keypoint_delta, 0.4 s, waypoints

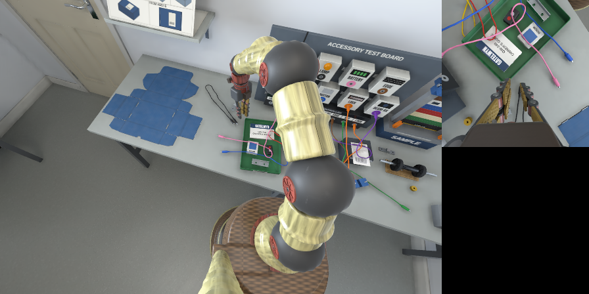R 112 814 576, 12 98 -15, -77 0 -64, 22. Base. Camera 909, 0 90 43, 100 0 0

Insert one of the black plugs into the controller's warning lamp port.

R486509500498500490488500504 B500500500
